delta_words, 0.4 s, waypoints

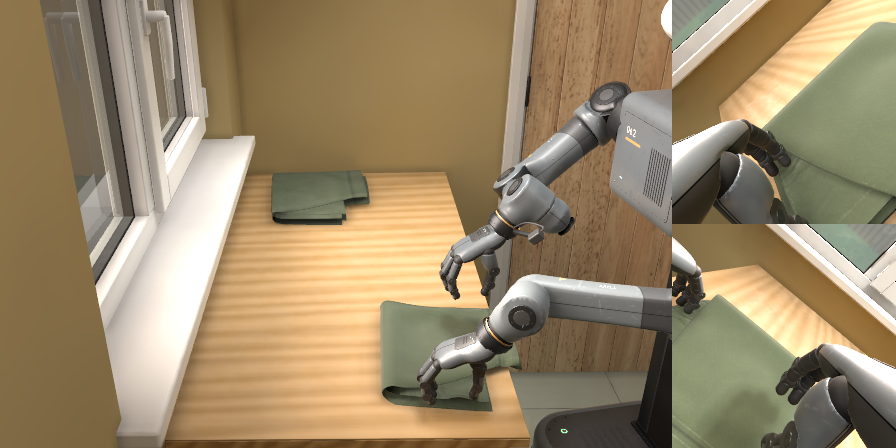R 256 785 1253, 0 100 -2, -100 0 -2, 42, tips 17 17 123, 26 76 124, 6 76 125, -15 76 121. L 193 852 1027, -1 100 0, 98 1 -18, 55, tips 17 -11 124, 27 -82 125, 6 -82 124, -16 -82 121. Base. Camera 880, -1 45 89, 100 2 0

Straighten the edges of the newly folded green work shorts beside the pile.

R left 123 down 7 away 8 tipaway 2 tipright 7t500500501i500500500m500500500r500500500 L left 1 down 10 near 4 open 1t500499500i500500501m500499500r500500500 B500500500
